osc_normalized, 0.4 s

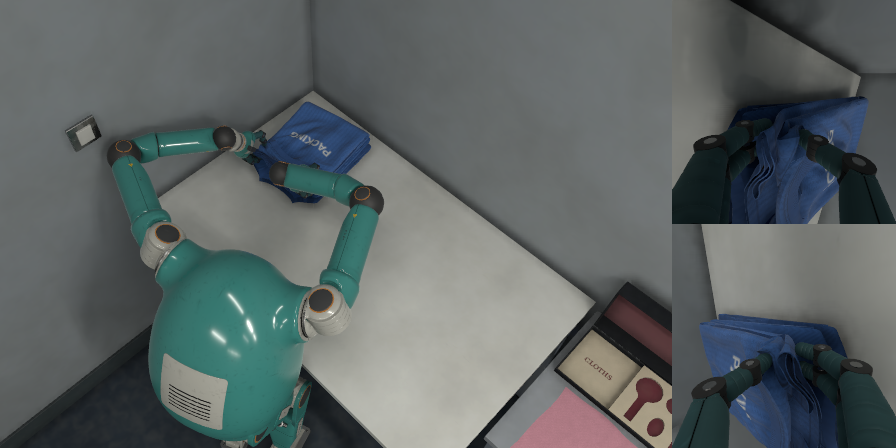R 593 48 76, 59 -13 -80, -77 18 -61, 24, tips 0 -21 145, 12 20 146, -12 20 146. L 646 268 76, 59 -13 -80, 77 -18 61, 25, tips 0 22 145, 12 -21 146, -12 -21 146. Base. Camera -582 -561 1801, 51 23 -83, 41 -91 0

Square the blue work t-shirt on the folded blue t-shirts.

[-0.106, 0.018, 0.032, 0.032, 0.173, 0.001, 0.62, 0.000, 0.000, 0.000, 0.000, 0.000, 0.000, 0.000, 0.000, 0.000, -0.102, 0.018, 0.030, 0.026, 0.158, -0.001, 0.61, 0.000, 0.000, 0.000, 0.000, 0.000, 0.000, 0.000, 0.000, 0.000, 0.000, 0.000, 0.000]
